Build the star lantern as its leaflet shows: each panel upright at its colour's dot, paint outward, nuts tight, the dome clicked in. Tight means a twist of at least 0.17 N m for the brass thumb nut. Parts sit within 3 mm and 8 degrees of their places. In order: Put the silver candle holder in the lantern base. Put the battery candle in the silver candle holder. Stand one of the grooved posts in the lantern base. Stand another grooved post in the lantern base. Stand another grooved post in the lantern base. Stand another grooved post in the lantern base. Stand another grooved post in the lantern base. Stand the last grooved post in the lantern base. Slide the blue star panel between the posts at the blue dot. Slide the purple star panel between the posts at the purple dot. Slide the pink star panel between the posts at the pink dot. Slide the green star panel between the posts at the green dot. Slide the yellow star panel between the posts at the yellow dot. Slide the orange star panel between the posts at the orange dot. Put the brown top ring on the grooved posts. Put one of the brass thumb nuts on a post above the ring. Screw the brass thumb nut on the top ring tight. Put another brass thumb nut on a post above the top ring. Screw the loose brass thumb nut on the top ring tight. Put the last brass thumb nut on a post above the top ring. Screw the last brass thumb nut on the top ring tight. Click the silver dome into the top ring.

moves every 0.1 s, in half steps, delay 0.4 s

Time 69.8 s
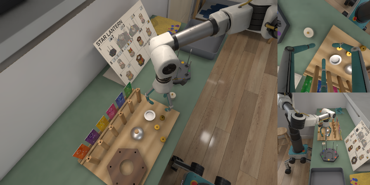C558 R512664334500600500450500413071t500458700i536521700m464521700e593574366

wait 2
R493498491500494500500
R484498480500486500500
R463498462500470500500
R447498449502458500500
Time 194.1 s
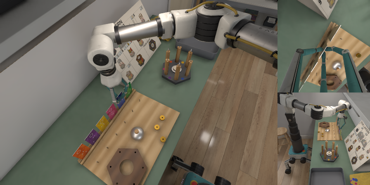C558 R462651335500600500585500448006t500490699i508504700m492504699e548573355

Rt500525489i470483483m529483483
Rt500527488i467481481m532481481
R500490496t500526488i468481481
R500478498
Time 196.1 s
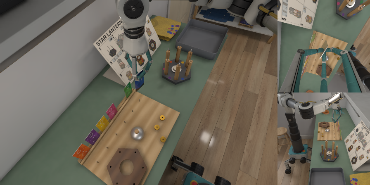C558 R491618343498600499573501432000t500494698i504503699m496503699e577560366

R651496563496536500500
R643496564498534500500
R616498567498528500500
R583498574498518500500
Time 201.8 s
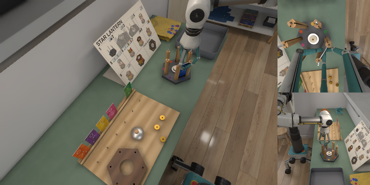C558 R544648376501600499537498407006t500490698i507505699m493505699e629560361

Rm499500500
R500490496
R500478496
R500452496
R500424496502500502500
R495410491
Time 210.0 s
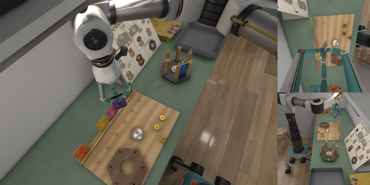C558 R470618319497600501538502407000t500494698i503503698m496503698e548560356

R619498618500570500500
R622498616500572502500e648490508
R622498616500572502500e647486500
R622496616500570502500
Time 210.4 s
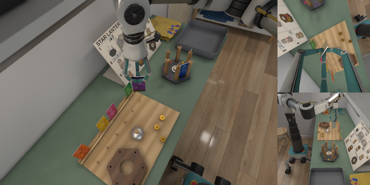C558 R489618339497600501498501400000t500494698i503503698m496503698e572561365

R618496610500560502500
R611496595500542500500
R593496573502524500500
R569496551
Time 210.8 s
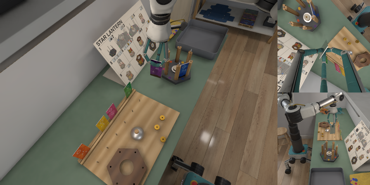C558 R509618359496600502459501409000t500494698i503503698m496503698e596560367

R541498532
R519498516500502498500
hold
hold
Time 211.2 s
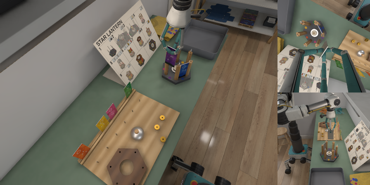C558 R526618375496600503439500421000t500494698i503503698m496503698e615558365

hold
hold
hold
R500496496500500502500
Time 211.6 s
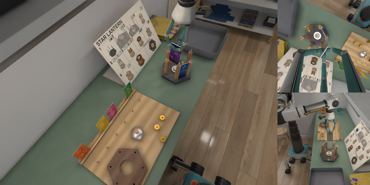C558 R530618378497600503438500422000t500494698i503503698m496503698e620558364

hold
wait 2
R498502498500498500500
R498506500500496500500
R498506500
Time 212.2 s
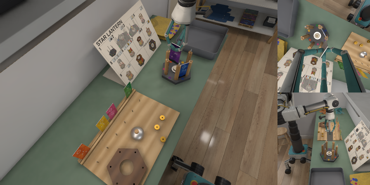C558 R530618378496600503437500422000t500494698i503503698m496503698e620558364

hold
R500502498502498500500
R500502496
R502502496
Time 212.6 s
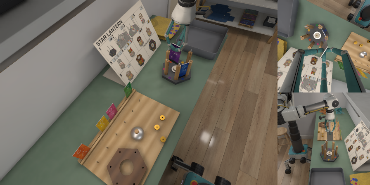C558 R530619378496600503438500421000t500494698i503503698m496503698e620558364

R503500494
hold
R502500496
R502502496
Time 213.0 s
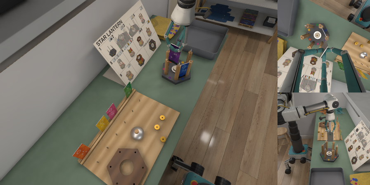C558 R529620379496600503439500421000t500494698i503503698m496503698e620558364

R500504496
R500502496
hold
hold
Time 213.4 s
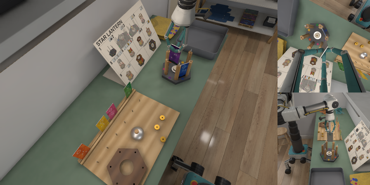C558 R530620378496600504439500421000t500494698i503503698m496503698e620558364

hold
R498506498498500498500
R496520500496500496500
R494540501495500493500
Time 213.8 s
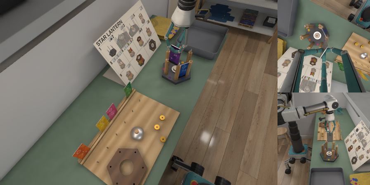C558 R530621378496600504439500421000t500494698i503503698m496503698e620558364

R494558501495500493500
R496578500
R500594498
R502594498
R502584498
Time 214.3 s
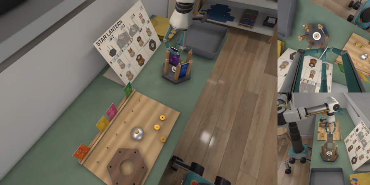C558 R529625379498600501439500421000t500494698i503503698m496503698e619559364

R502562498
R502542496
R500520496
R500508496
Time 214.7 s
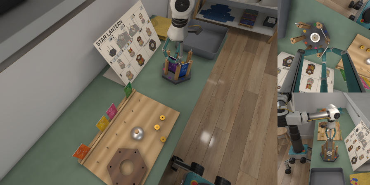C558 R529640379500600500439500420000t500494698i503503698m496503698e617562364

hold
hold
hold
Rt500513495i484490492m516490492
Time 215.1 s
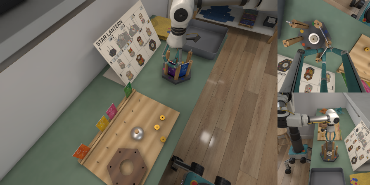C558 R529647379500600500439500420000t500494698i503503698m496503698e617564364

Rt500500499i500500501m500500501
Rt500499500i501500500m499500500
Rt500499500i501501500m499501500
Rt500499500i501501499m499501499
Rt500498500i502501500m498501500
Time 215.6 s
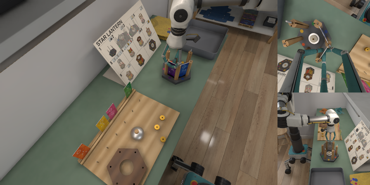C558 R529648379500600500439500420000t500494698i504504699m495503699e617564364

Rt500494500i506502500m495502500
hold
Ri504501500m496501500
Rt500500501
Rt500500501
Ri501500500
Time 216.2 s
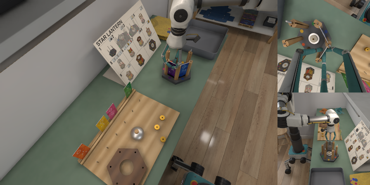C558 R529648379500600500439500420008t500489699i508506699m492506699e617564364

R500490498
R500476498
R500452498
R500426496
R497414494500492500500
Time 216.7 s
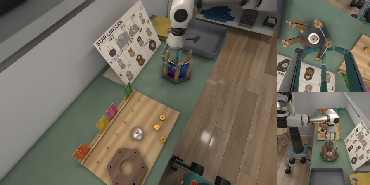C558 R529648379500600500439500420015t500486700i512507699m488507699e617564364

R489418487500478498500e494480503
R476436476500454498500
R457460464500422498500
R442478452500396500500
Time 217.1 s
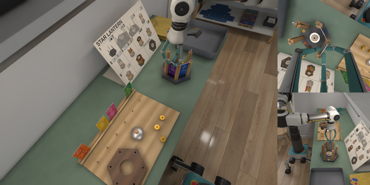C558 R529640379499600500439500420016t500486700i512507699m488507699e617563364

R433490445500378500500
R429494443500370500500
R427496441500368500500
R427498441500366500500
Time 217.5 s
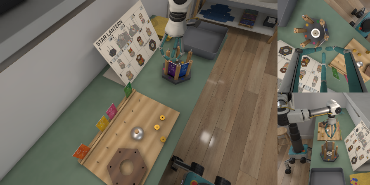C558 R525630375500600500464500407016t500486700i512507699m488507699e614560365

R425498441500366500500e427502505
R427498441500366502500e428504501
R427496441500366502500e428504499
R427496441500366502500e428506497
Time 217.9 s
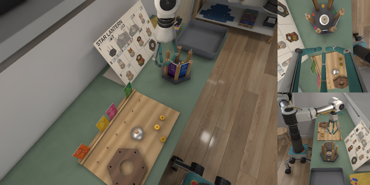C558 R513630367500600500535500406016t500486700i512507699m488507699e603562367

R427498441500366500500e424504495
R427498441500366500500
R427498439500366500500
R427496439500364502500
